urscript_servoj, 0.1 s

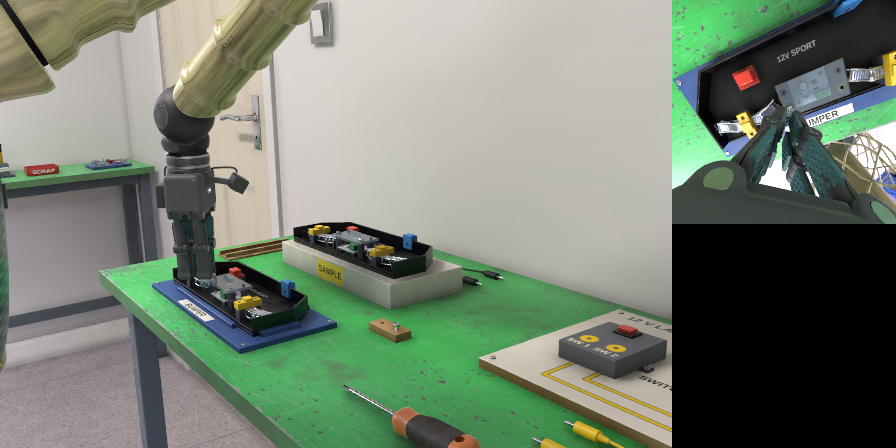R joints 117 11 60 126 100 56 144, 466 111 59, -1 1 -100, -63 -78 0, 8. Torso joints 590. Camera 107 -867 350, 52 83 -22, 84 -54 -4
servoj([2.0339, 0.1892, 1.0545, 2.2023, 1.7417, 0.9711, 2.5187])
rq_move(238)
set_torso([0.590])

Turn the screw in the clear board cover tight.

servoj([2.0511, 0.1731, 1.0398, 2.1873, 1.7576, 0.9541, 2.8319])
rq_move(255)
